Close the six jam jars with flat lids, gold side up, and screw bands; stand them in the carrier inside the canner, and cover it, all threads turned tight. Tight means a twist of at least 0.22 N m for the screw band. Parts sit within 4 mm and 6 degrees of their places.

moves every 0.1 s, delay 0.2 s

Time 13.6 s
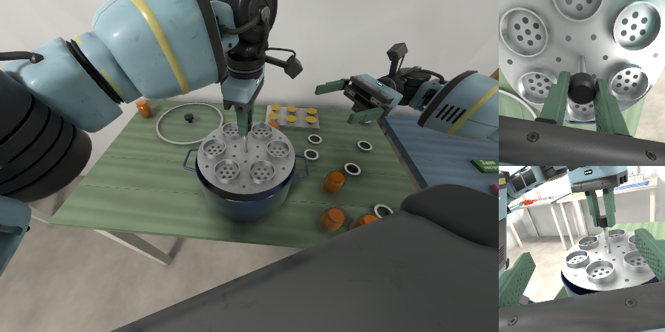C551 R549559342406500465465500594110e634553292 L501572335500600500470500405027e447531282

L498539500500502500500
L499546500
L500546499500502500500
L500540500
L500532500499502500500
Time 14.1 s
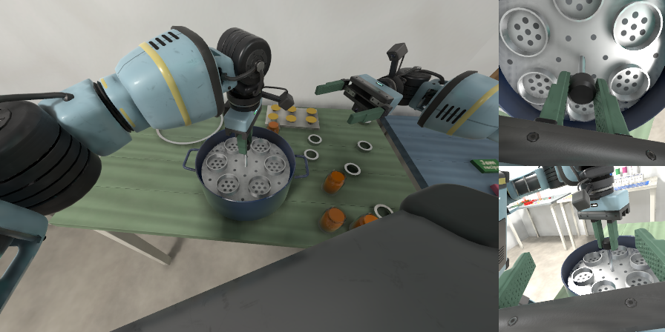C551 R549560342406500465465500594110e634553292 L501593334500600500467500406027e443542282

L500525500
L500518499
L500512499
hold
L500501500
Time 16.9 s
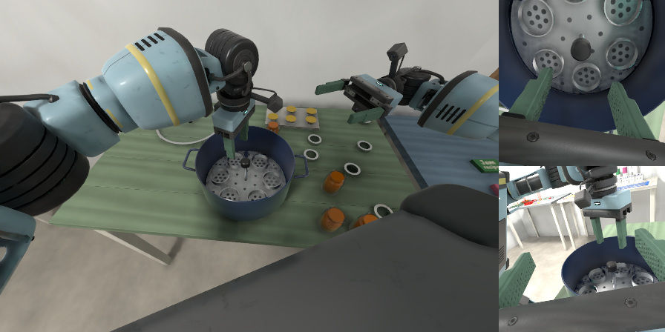C551 R549559342406500465465500594110e634553292 L490586336500600500455500411062e434538281

L451511508499506500500
L459509507499505500500
L471506505500504501500
L482504503
L493502501500501500500
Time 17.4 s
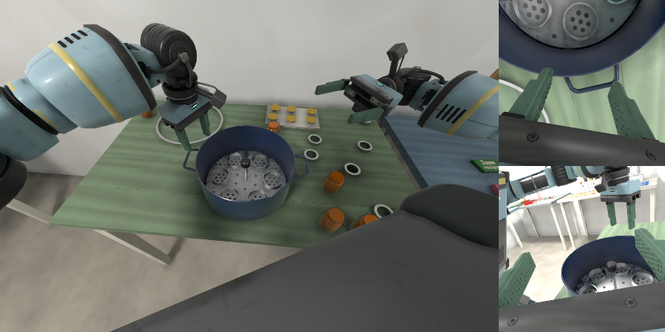C551 R549559342406500465465500594110e634553292 L465588340501600499445500417062e420540277

hold
L500500500
hold
B501500499
B508498492
B519496480
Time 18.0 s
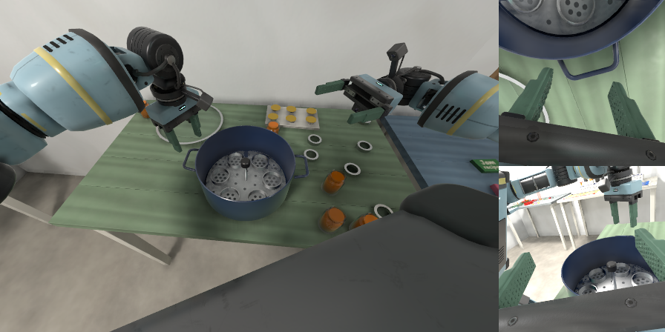C551 R549559342406500465465500594110e634553292 L462589340500600500443500418062e419541277

B532492467
B543489456
B552486447
B558485440
B560484436
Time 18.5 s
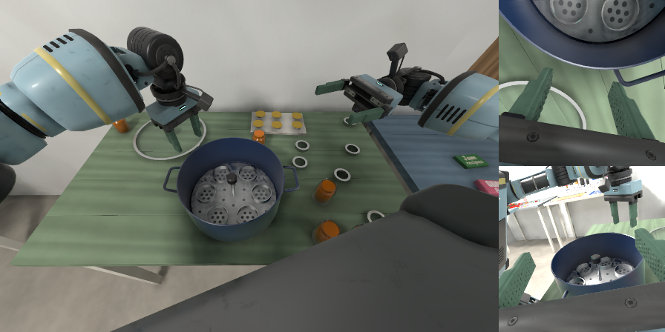C551 R549559342406500466466500594110e635553292 L462589341500600500443500418062e419541277

B560483436
B558484439
B553486444
B545488452
B535491463
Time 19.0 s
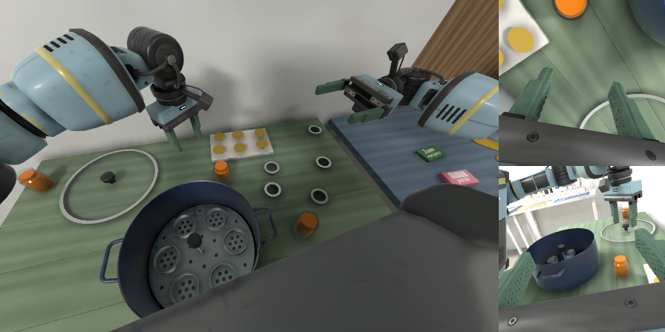C551 R549560342406500466466500594110e634553291 L462589340500600499443500418062e419540276

B523494476
B510497489
hold
hold
hold
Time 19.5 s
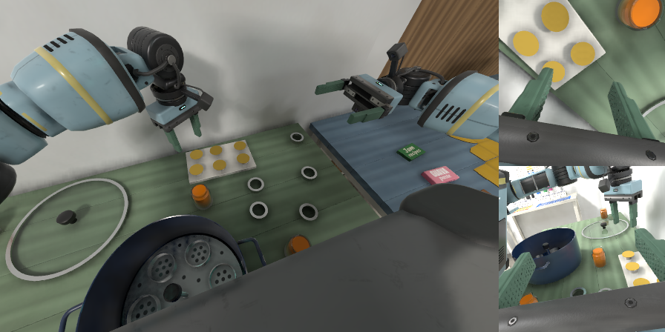C551 R549560342406500465465500594110e634553292 L462589340500600499443500417062e419540277

hold
hold
hold
hold
L500511501
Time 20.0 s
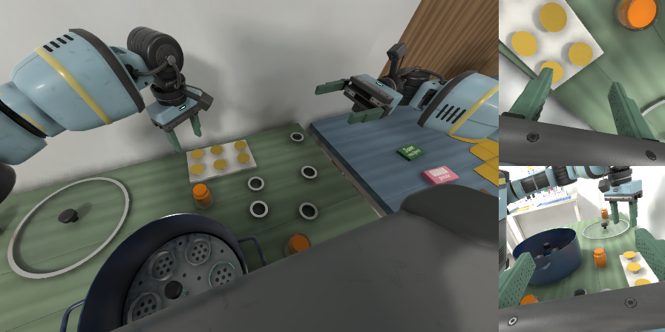C551 R549559342406500465465500594110e634553292 L462589340500600500443500418062e419540277

L499524502
L498538503
L498544503
L499544502
L499537502
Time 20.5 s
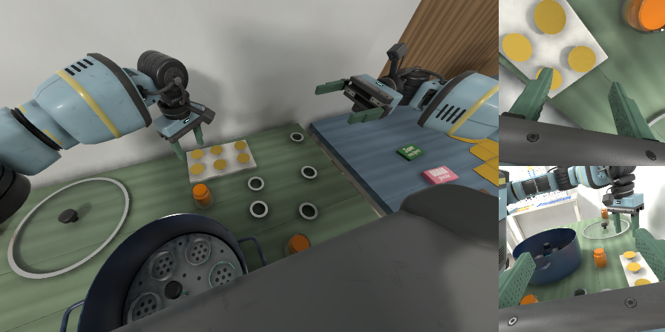C551 R549559342406500465465500594110e634553292 L461604341501600499444500417062e419548277

L500527502
L500517501
L500508500
hold
hold
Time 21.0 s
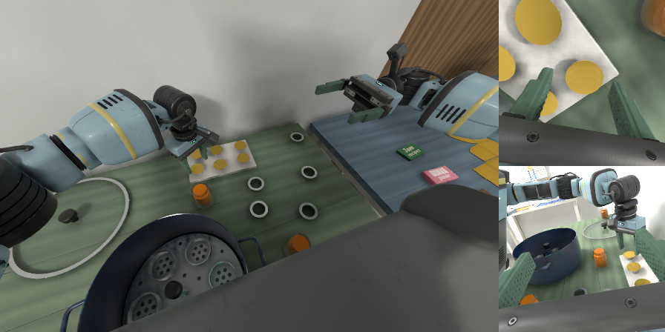C551 R549559342406500465465500594110e634553292 L461617342500600500444500417062e420555277

hold
L497506500
L495511499
L496512499
L499508500
L500505500
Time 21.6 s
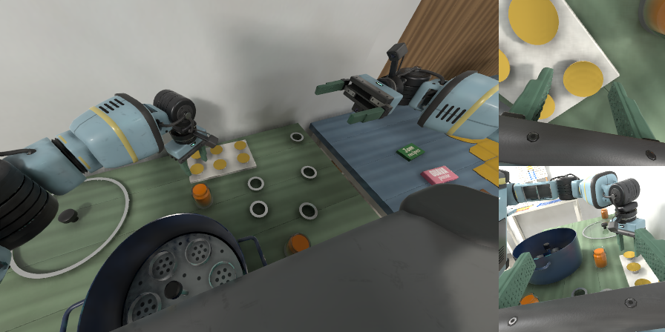C551 R549559342406500465465500594110e634553292 L460620342501600500444500417062e420557277

hold
hold
L500500500500500500479
hold
hold
